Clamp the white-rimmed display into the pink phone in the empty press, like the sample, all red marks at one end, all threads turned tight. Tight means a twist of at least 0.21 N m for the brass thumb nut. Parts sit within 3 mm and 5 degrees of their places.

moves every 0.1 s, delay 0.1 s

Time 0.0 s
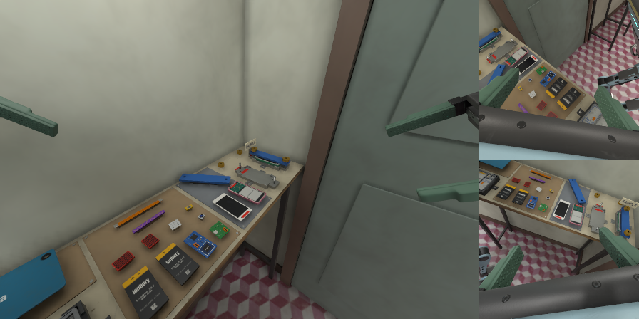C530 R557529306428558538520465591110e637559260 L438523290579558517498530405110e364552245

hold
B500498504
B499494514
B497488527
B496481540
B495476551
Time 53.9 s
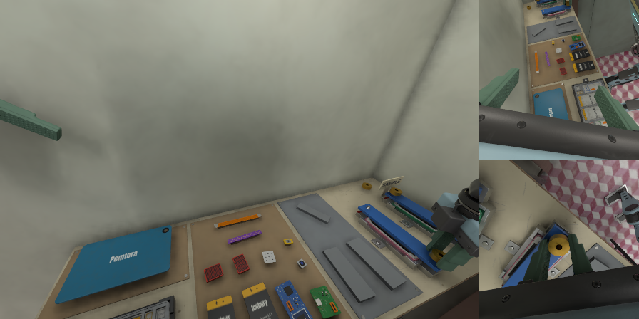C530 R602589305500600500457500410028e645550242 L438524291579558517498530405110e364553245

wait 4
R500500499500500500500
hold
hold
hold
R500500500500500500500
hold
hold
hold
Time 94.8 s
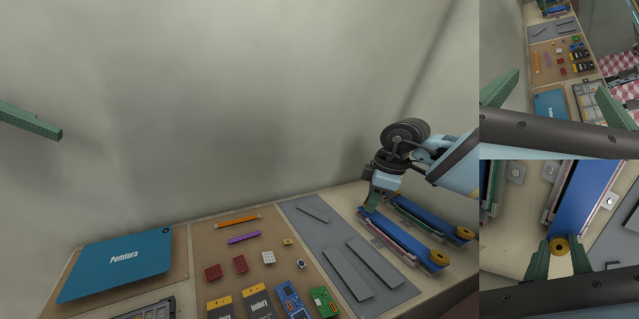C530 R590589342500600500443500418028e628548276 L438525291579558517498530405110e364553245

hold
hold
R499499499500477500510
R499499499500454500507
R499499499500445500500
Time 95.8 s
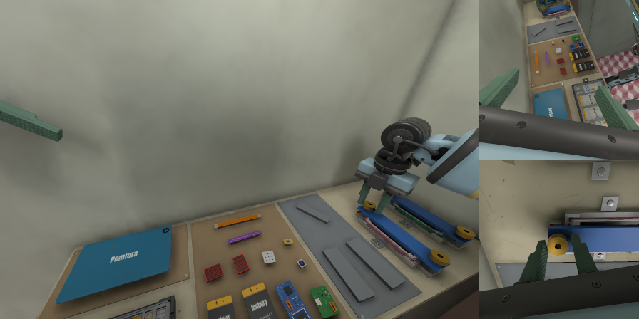C530 R590588341500600500560500420035e628548275 L438525291579558517498530405110e364553245

R500500501500446500500
R500500500500446500500
R500500500500446500500
R500500500500446500500
R500500500499446500500e500497500
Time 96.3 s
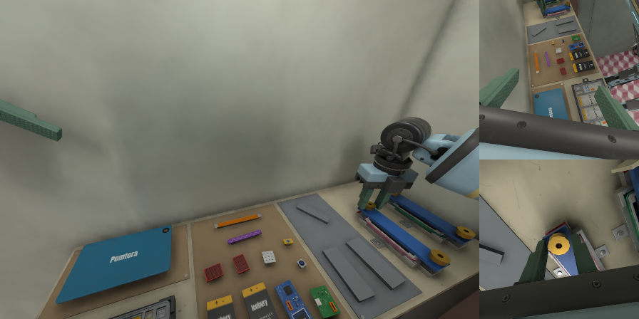C530 R590588342500600500598500518035e628549276 L438524291579558517498530405110e364553245

R500500500499446500500
R500500500500446501500
R500500500500445501500
R500500500500445500500
R500500500500446500500
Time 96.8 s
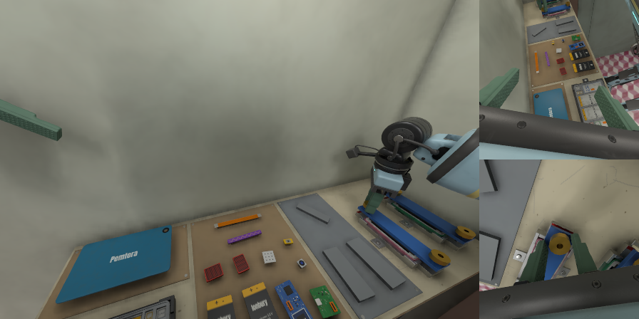C530 R590588341500600500536500593035e628548275 L438524291579558517498530405110e364553245

R500500500499446500500e500496500
R500500500499446500500
R500500500500446500500
R500500500500446500500
R500500500500446500500
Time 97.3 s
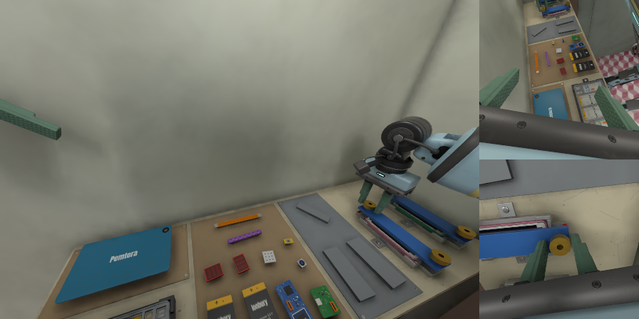C530 R590588341500600500448500585035e628547275 L438524291579558517498530405110e364553245

R500500500500446500500
R500500500499445500500
R500500500499445500500
R500500500500446500500e500497500
R500500500500450500500
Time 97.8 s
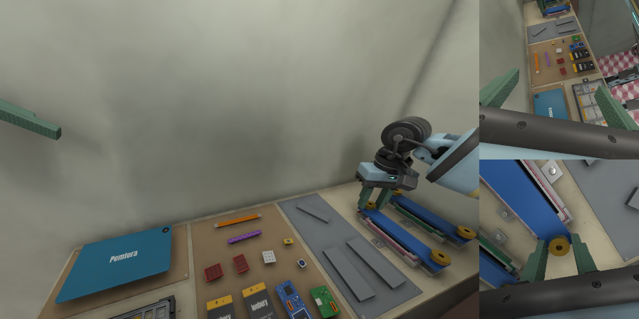C530 R590588341500600500401500490035e628548275 L438524291580558517498530405110e364553245

R500500500500469500500
R500501500500492500484
R500500500500521500500
R500500500500544500500
R500499500500553500500
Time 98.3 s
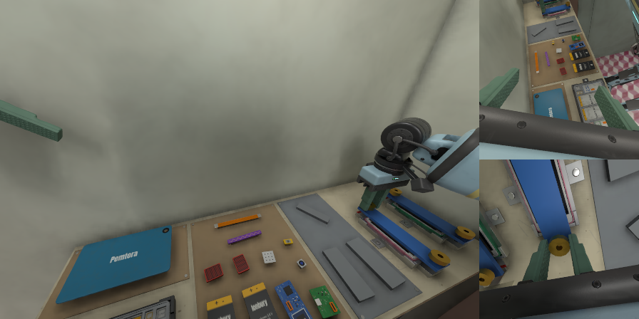C530 R590589342500600500401500485028e628548275 L438525291579558517498530405110e364553245

R500499500500554500500e500498500
R500499500501555500500
R500499500501555500500
R500499500500555500500
R501499500500555500500
